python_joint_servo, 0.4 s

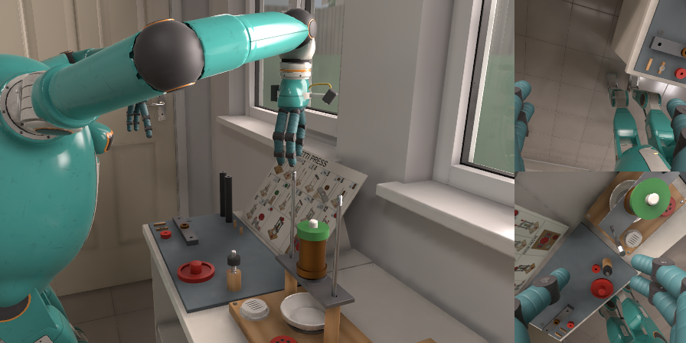R joints 89 97 -65 95 -74 97 -12, 426 -451 334, 2 2 -100, -83 -55 -2, 59, tips 0 -39 146, 12 38 147, -12 37 147. L joints 86 80 -55 127 -75 95 -22, 358 234 287, 0 0 -100, 0 -100 0, 126, tips 0 75 145, 12 -74 147, -12 -74 147. Torso joints 473. Base. Camera -101 -1084 521, 55 79 -27, 82 -57 1
right.servo_j([1.551, 1.701, -1.135, 1.666, -1.290, 1.689, -0.218])
right.gripper.move(0.059)
right.move_thumb(0.000, -0.039, 0.146)
right.move_index(0.012, 0.038, 0.147)
right.move_middle(-0.012, 0.037, 0.147)
left.servo_j([1.501, 1.394, -0.967, 2.211, -1.316, 1.666, -0.378])
left.gripper.move(0.126)
left.move_thumb(0.000, 0.075, 0.145)
left.move_index(0.012, -0.074, 0.147)
left.move_middle(-0.012, -0.074, 0.147)
torso.move(0.473)
base.move(0.000, 0.000, 0.000)

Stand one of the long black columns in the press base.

right.servo_j([1.623, 1.528, -1.172, 1.723, -1.316, 1.684, 0.009])
right.move_thumb(0.000, -0.038, 0.146)
left.servo_j([1.503, 1.396, -0.965, 2.212, -1.314, 1.667, -0.378])
